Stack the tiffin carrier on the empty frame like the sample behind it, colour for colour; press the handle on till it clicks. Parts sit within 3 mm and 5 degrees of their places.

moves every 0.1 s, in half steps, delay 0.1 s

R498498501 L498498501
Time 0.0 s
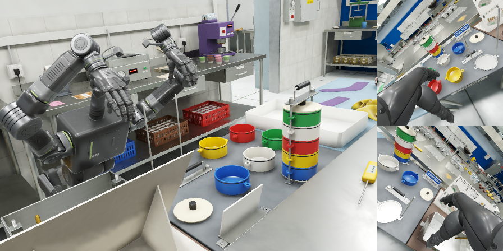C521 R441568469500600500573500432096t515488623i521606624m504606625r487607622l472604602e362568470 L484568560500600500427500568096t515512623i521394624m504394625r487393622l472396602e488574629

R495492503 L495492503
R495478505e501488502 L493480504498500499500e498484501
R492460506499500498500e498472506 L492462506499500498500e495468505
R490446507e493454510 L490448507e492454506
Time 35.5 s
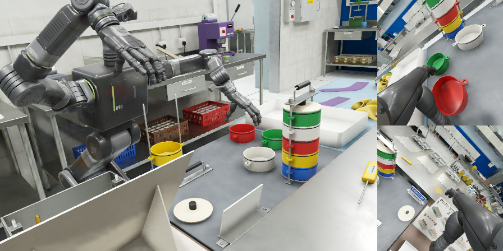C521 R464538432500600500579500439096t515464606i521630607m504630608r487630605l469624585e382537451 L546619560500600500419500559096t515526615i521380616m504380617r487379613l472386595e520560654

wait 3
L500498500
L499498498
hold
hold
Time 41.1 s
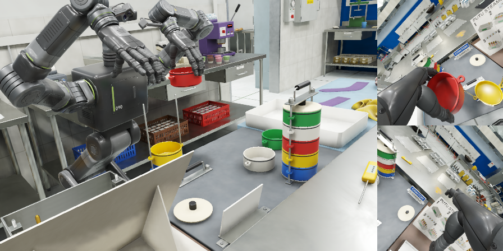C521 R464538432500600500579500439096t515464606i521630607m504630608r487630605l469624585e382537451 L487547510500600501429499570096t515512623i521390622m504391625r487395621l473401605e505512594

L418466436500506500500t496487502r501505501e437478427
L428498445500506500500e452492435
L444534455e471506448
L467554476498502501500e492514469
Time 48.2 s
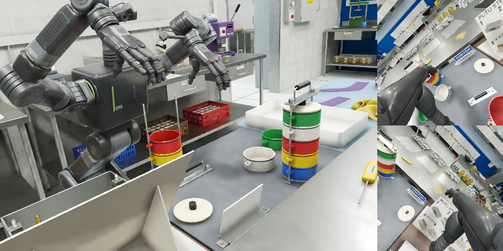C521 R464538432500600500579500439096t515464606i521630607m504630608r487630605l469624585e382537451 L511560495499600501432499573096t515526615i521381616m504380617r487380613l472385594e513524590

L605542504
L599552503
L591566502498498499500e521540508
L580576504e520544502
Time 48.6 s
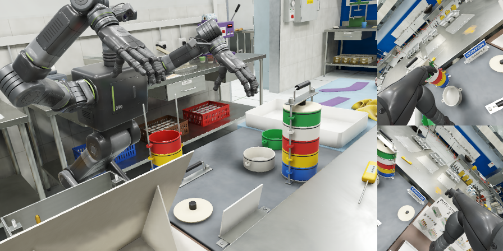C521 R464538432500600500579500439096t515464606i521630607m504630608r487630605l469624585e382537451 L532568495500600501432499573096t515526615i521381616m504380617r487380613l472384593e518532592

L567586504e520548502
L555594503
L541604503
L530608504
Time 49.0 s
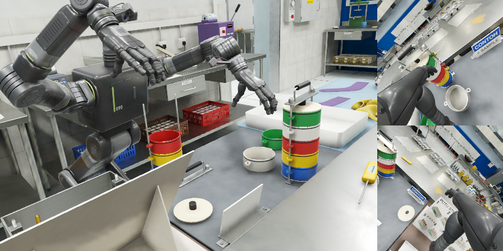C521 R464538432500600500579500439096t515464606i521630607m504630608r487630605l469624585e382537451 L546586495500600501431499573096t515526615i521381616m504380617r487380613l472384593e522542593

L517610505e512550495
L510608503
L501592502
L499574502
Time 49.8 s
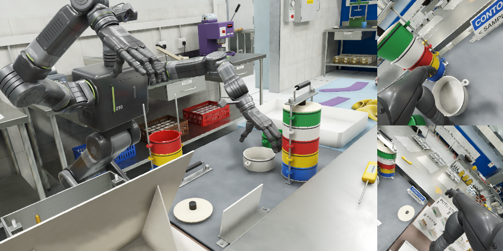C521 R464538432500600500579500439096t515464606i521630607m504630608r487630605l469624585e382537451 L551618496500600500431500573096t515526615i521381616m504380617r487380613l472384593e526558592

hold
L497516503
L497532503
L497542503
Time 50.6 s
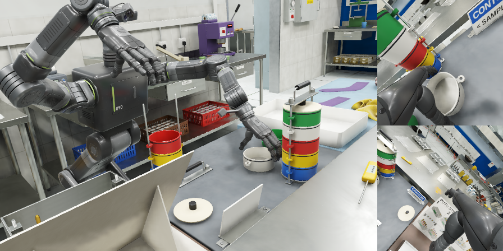C521 R464538432500600500579500439096t515464606i521630607m504630608r487630605l469624585e382537451 L550627496500600500431500573096t515526615i521381616m504380617r487380613l472384593e526561591

hold
hold
Lt500496503i500506504m500506504r500504503l500505504
Lt500495503
Li500506504m500506504r500504503l500505504
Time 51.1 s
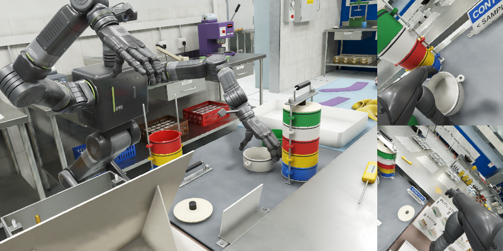C521 R464538432500600500579500439096t515464606i521630607m504630608r487630605l469624585e382537451 L550627496500600500431500573096t515526615i521382617m504381618r487381614l472386595e526561591

Lt500497501i500506503m500506503r500505503l499506504
Lt500498501i500506503m500506503r500505503l499508505
Lt500498502i500501500m500505503r500505503
L499498502t500497502m500505502r500504503l500504502
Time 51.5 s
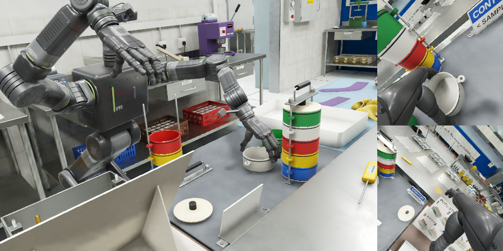C521 R464538432500600500579500439096t515464606i521630607m504630608r487630605l469624585e382537451 L550627496500600500431500573096t515520618i521390622m504391623r487388619l472399604e526561591

Lt500497502m500505501r500505503l500505502
Lt500494503i500498499m500505500r500505502l500505502
Lt500497502m500499500l499495498
Lt500491502i500502501m500501500l499489495
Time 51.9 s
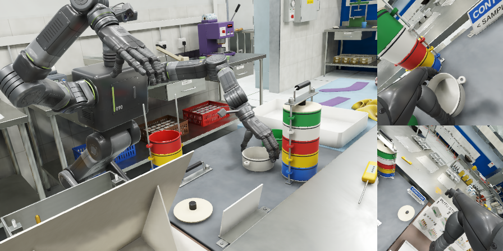C521 R464538432500600500579500439096t515464606i521630607m504630608r487630605l469624585e382537451 L550627496500600500431500573096t515518621i521388620m504394624r487394622l473408608e526561591

Lt500484504i500507503m500504501
Lt500481504i500509503m500507501
Lm500510502
L499488502t500484503i500508502m500512502r500502500
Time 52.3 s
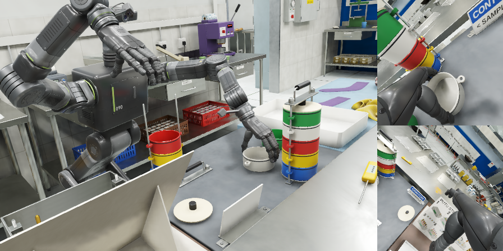C521 R464538432500600500579500439096t515464606i521630607m504630608r487630605l469624585e382537451 L550626496500600500431500573096t515513622i521391621m504392624r487394622l472397603e526561591

L499472504
L499444502r500503501
L497418503t499485503r501504501
L493398502
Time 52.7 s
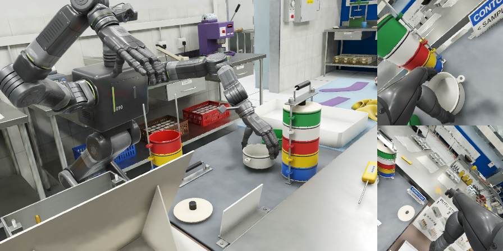C521 R464538432500600500579500439096t515464606i521630607m504630608r487630605l469624585e382537451 L551620496500600500431500573096t516512622i521391621m504392625r487395622l472397603e526557592

L489384503e491444502
L481380501e487440501
L470378502e485440500
L456386502e484444498
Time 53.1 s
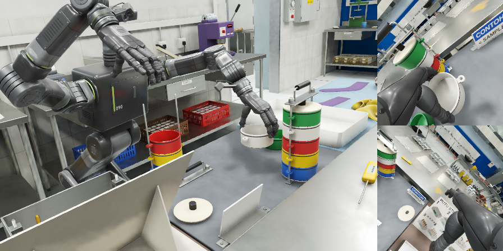C521 R464538432500600500579500439096t515464606i521630607m504630608r487630605l469624585e381537451 L548598496500600500431500573096t516513622i521392621m504392625r487396622l472397603e524546593

L446388501t498485503i499507503m501511502r500502500e480442498
L435398501
L425400502
L414412503r501503501
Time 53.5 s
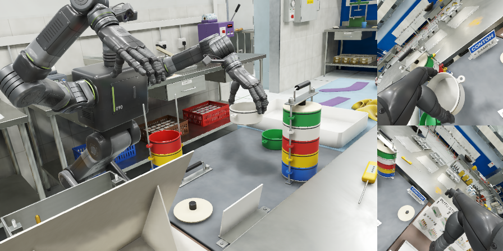C521 R464538432500600500579500439096t515464606i521630607m504630608r487630605l469624585e382537451 L539579495500600500431500573096t516513622i521391622m504392625r487396622l472397603e521537593

L406420503
L401430504500502500500
L396436502t497486502e465450484
L392442501e460450480
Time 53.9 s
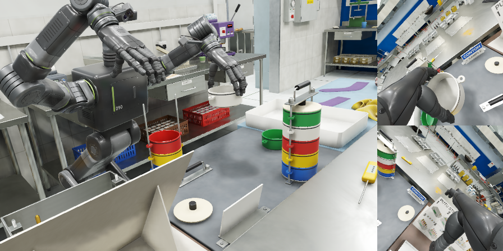C521 R464538432500600500579500439096t515464606i521630607m504630608r487630605l469624585e382537451 L518561495500600500432500573096t516513622i521390622m504392625r487395622l472397603e514525591

L389444502e456452477
L389446502e456458473
L391444503501502498500i499510503m501514502e451456474
L391446503e447458473
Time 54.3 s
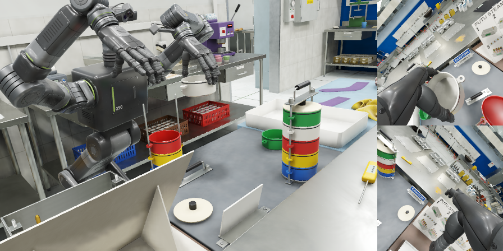C521 R464538432500600500579500439096t515464606i521630607m504630608r487630605l469624585e382537451 L496551495501600500432500573096t516512623i521390622m504391625r487395622l472397603e505516586

L391448503e443460472
L396468502t496488502e448470471
L406504503e460482472
L435538503e481498478
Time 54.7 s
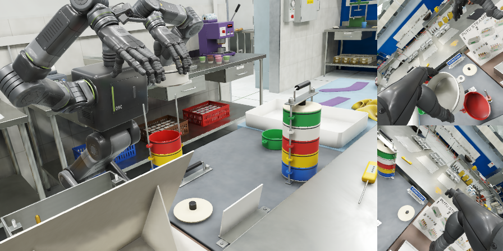C521 R464538432500600500579500439096t515464606i521630607m504630608r487630605l469624585e382537451 L474543495502600500432501574096t515512623i521390622m504391625r487395622l472397603e495509581

L468554504e500508485
L491544504
L501522504
hold
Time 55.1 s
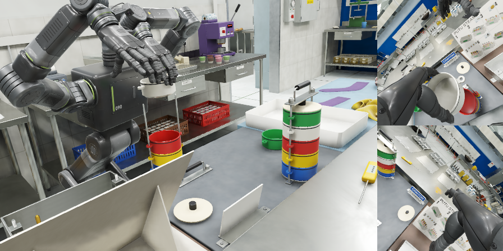C521 R464538432500600500579500439096t515464606i521630607m504630608r487630605l469624585e382537451 L468552495501600500432501574096t514513622i521391622m504392625r487395622l472397603e495511579

hold
hold
L499516504
L499536504501500502500t499488502r501505501
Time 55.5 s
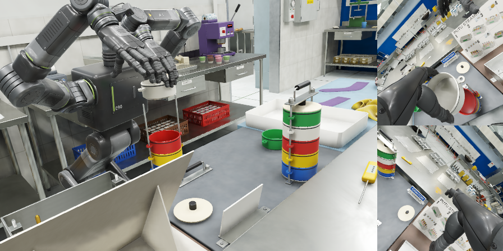C521 R464538432500600500579500439096t515464606i521630607m504630608r487630605l469624585e382537451 L468553495501600500432501574096t514513622i521391622m504392625r487395622l472397603e496511579

L499548504
L499542502
L499534504
L499524504
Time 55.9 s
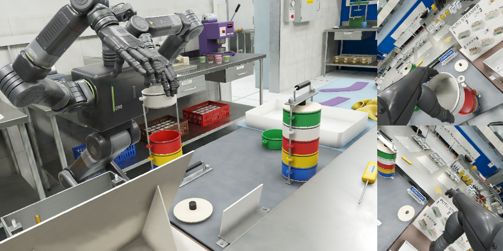C521 R464538432500600500579500439096t515464606i521630607m504630608r487630605l469624585e382537451 L468561495500600501432499574096t515513622i521391622m504392625r487395622l472397603e498514578

L499518504
L499516504
L499510504
hold
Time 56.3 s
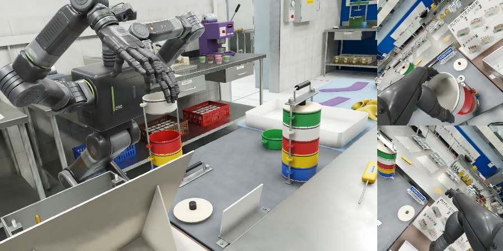C521 R464538432500600500579500439096t515464606i521630607m504630608r487630605l469624585e382537451 L468566495500600501432499574096t516513622i521391622m504392625r487395622l472397603e499516577

hold
L501526502e501504496
L501556502e507514491
L501580502e511526484
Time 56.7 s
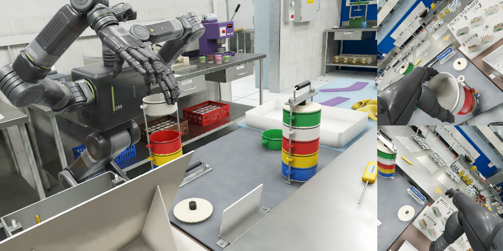C521 R464538432500600500579500439096t515464606i521630607m504630608r487630605l469624585e382537451 L468570495500600501432499574096t516513622i521391622m504392625r487395622l472397603e500517576

L501582502e512530480
L501572504
L501556504
L499540504
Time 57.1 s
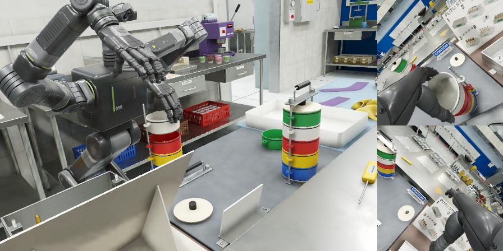C521 R464538432500600500579500439096t515464606i521630607m504630608r487630605l469624585e382537451 L468584495500600501432499574096t516513622i521391622m504392625r487395622l472397603e501521574

L499526502
hold
hold
L499500504
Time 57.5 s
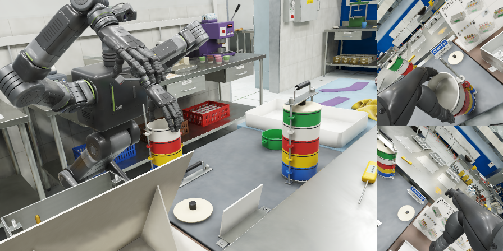C521 R464538432500600500579500439096t515464606i521630607m504630608r487630605l469624585e382537451 L468590495500600501432499574096t516513622i521391622m504392625r487395622l472397603e502524572

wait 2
Lt498494501i499505501m501507501r501503501
L499498504t501500500i500501500m500501500r500501500
L499494504t500501500i500499500m500499500r500499500l500499500
L499486502t500502500i500498499m500499499r500498500l500498499
L499458502t500501500i500498499m500498499r500497499l500497498
L503426505t500501499i500497498m500497498r500497499l500496498e490470520
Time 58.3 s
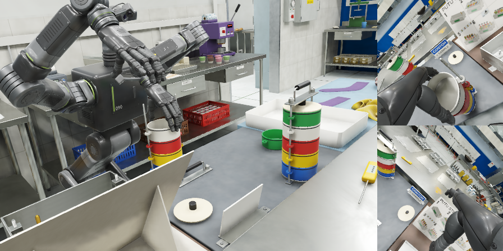C521 R464538432500600500579500439096t515464606i521630607m504630608r487630605l469624585e382537451 L468589495500600501432499574096t516516622i521389621m504390625r487393622l472396603e502523573

L514400510t500507496i500491494m500493495r500492495l501496497e493462533
L531396515t499512493i500487490m500489491r500489493l500491494e503468542
L561420525500502500500t500510494i500490493m500493494r500490493e524486555
L588458535500504500500t498504496i500496497l499492493e546506567
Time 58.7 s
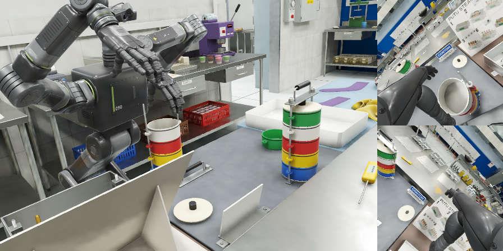C521 R464538432501600500579500439096t515464606i521630607m504630608r487630605l469624585e382537451 L472571496500600501432500574096t516524617i521378613m504381618r487384616l472389598e503517581

L605500542500504500500t499500499i500502502
L604528544498504499500i500504503
L602544543i500504503
L601546541500504500500i500503502l500500501
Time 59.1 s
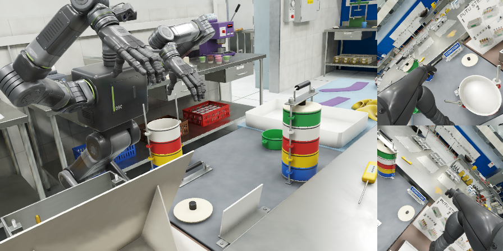C521 R464538432500600500579500439096t515464606i521630607m504630608r487630605l469624585e382537451 L493572504500600500435500576096t515526615i521378614m504379616r487380613l472383592e515524596

L601548541e540542565
L601548541500504500500
L600548542
L600548542498504499500
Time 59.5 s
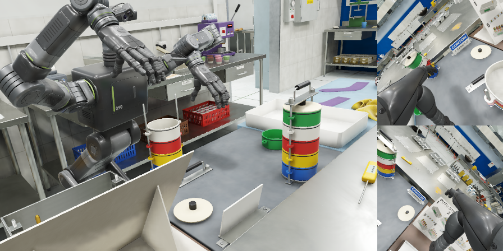C521 R464538432500600500579500439096t515464606i521630607m504630608r487630605l469624585e382537451 L510580511500600501436499577096t515526615i521381615m504379616r487380613l472384593e521530606

L603548541l500499499
L603548541500504500500e517544552
L603548541e512538547
L601548541500504500500
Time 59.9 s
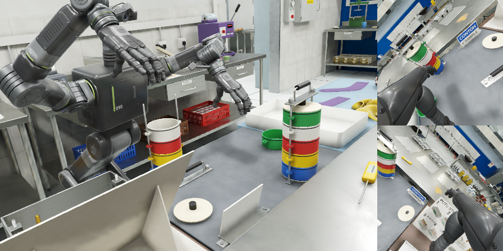C521 R464538432500600500579500439096t515464606i521630607m504630608r487630605l469624585e382537451 L533592520500600501439499579096t515526615i521381615m504379616r487380613l471383592e526542620

L599546540
L600548542499502498500
L601548541499502498500
L601548541498504499500e504532516
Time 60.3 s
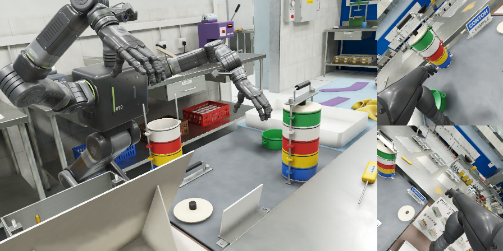C521 R464538432500600500579500439096t515464606i521630607m504630608r487630605l469624585e382537451 L554602528500600500440500580096t515526615i521381615m504379616r487380613l471383592e528551627

L599548538500504500500
L595548539
L569554530501502498500
L543552518
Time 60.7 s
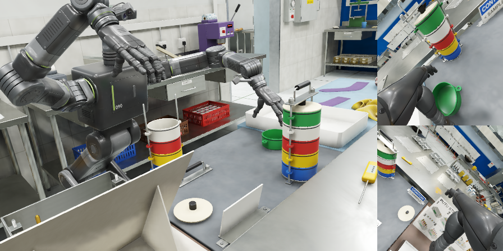C521 R464538432500600500579500439096t515464606i521630607m504630608r487630605l469624585e381536451 L571611535500600501442499581096t515526615i521381615m504379616r487380613l471383592e528555627

L517534507
L503512503
L498498499498500499500
hold
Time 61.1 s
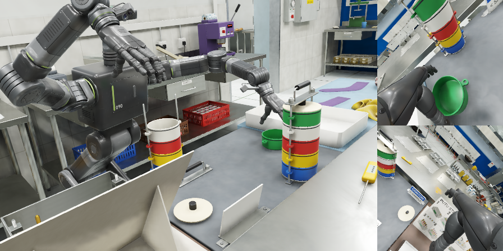C521 R464538432500600500579500439096t515464606i521630607m504630608r487630605l469624585e381536451 L577618537500600500443500582096t515526615i521381615m504379616r487380613l471383592e529560627

hold
L499516502
L498532501
L498542501
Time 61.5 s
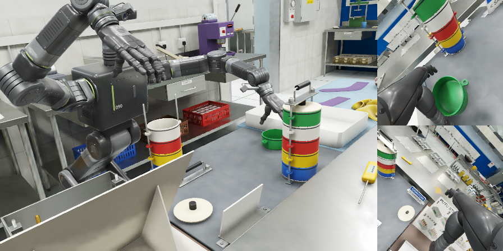C521 R464538432500600500579500439096t515464606i521630607m504630608r487630605l469624585e381536451 L577619537500600500443500582096t515526615i521381615m504379616r487380613l471383592e529560627

L498534499500500500500
L498522501
L498506501
hold
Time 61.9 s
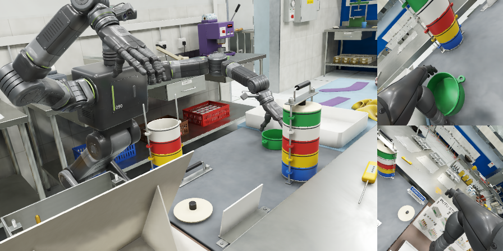C521 R464538432500600500579500439096t515464606i521630607m504630608r487630605l469624585e381536451 L577627537500600500443500582096t515526615i521381615m504379616r487380613l471383592e529564626

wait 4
L498498499
hold
hold
hold
Lt500496502i500504503m500505503r500504503l500504504
Lt500495503m500505504
Li500504503m500505503r500504503l500505504
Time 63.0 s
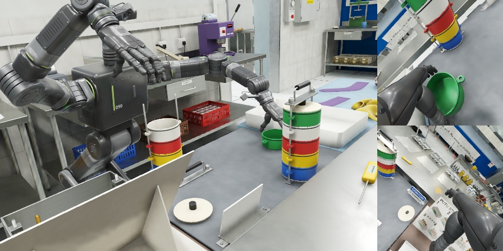C521 R464538432500600500579500439096t515464606i521630607m504630608r487630605l469624585e381536451 L577627537500600500443500582096t515525616i521381616m504380617r487381614l471384593e529564626

Li500505503m500505503r500504503l500505504
Li500505503m500505503r500505503l500505503
Lt500498501i500505503m500504503r500505503l500505503
Lt500498502i500504503m500505503r500505503l500505503
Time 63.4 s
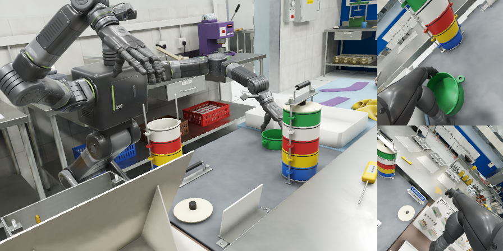C521 R464538432500600500579500439096t515464606i521630607m504630608r487630605l469624585e381536451 L576627537500600500443500582096t515520618i521388621m504388622r487387618l472392599e529564626

Lt500497502i500499500m500505503r500505503l500504503
Lt501495503i500499499m500505502r500505502
Lt501494503m500506501r500506501
Lt500498500i500499499m500506500r500505500l500501501
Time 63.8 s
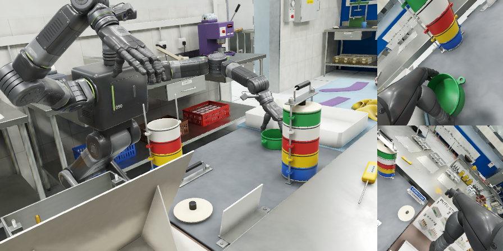C521 R464538432500600500579500439096t515464606i521630607m504630608r487630605l469624585e381536451 L576626536500600500443500582096t515519620i521389622m504393625r487394622l472396602e529564626

Lt500490503i500509503m500502500r500505500l501504502
L498492501t500487503i500510503e500488500
L498476501t500488504i500507503
L498452501m500502500
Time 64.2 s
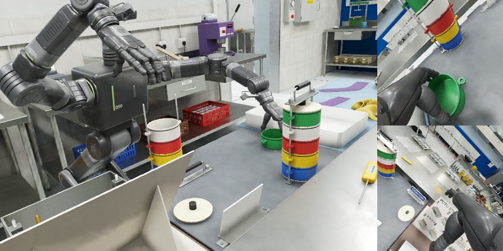C521 R464538432500600500579500439096t515464606i521630607m504630608r487630605l469624585e381537451 L576626536500600500443500582096t515518620i521392623m504395625r487399622l472400604e529563626

L498422499t499488503
L492402500t499486504m500503501
L485388496t499486504i499508503m500504501r501503501
L475388493e495454496
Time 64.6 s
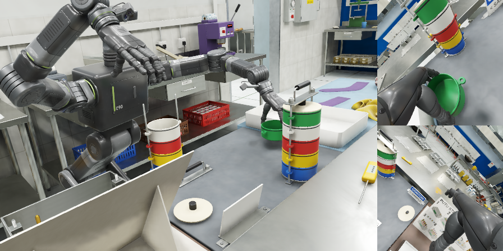C521 R464538432500600500579500439096t515464606i521630607m504630608r487630605l469624585e381537451 L576611536500600500442500582096t515516621i522391623m504394625r487398621l472400605e528556628

L464390486t499484504i499510503m500505501e490446497
L451398482500498500500t499482504m500505501e492452492
L436402478e490456491
L424412475500498500500t499481504i499510503m500507501e489454489
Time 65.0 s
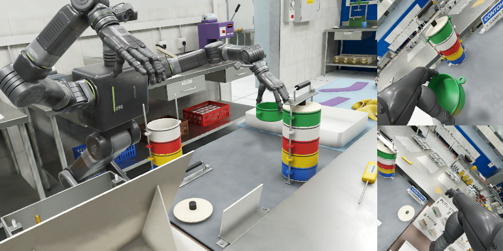C521 R464538432500600500579500439096t515464606i521630607m504630608r487630605l469624585e382537451 L570592534500600500442500582096t515516621i521392623m504394625r487398622l472400605e527548627

L417424471500498500500t499481504i499512504m500509501
L412434467500496500500
L404440463500496500500t498480503i499514504
L402448464
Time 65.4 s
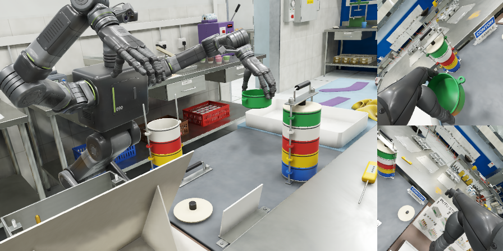C521 R464538432500600500580500439096t515464606i521630607m504630608r487630605l469624585e382537451 L552576527500600500440500580096t516515622i521391623m504393625r487397622l472400605e524538624

L398452463500498500500
L400454466500496500500e482454462
L400452464t497483503i500515505m501512502r501507501e477450454
L398452463499496502500e474450453
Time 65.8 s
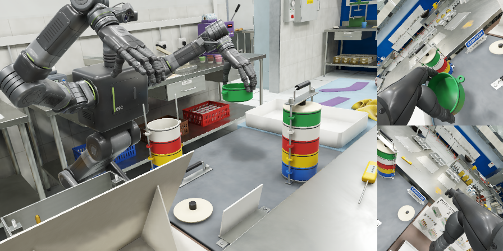C521 R464538432500600500579500439096t515464606i521630607m504630608r487630605l469624585e382537451 L534568520501600500439500579096t516513622i521390622m504392625r487396621l472400605e522532618

L400454464e473456449
L400452464500498500500e467454447
L400452466500498500500t496481503m501509501e463454446
L400454466500496500500e457454445
